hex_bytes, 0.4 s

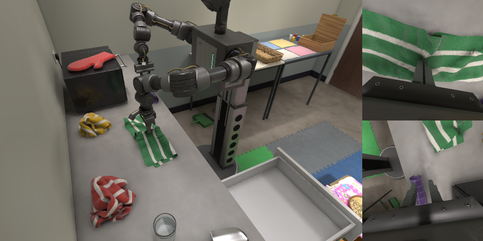R -216 657 1200, 7 98 -16, -90 0 -43, 30. L -174 771 874, 0 100 0, -46 0 89, 2. Camera 1739, 0 63 78, 100 0 0

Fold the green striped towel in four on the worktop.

800800800800800800BA58007F7730800800800FFF
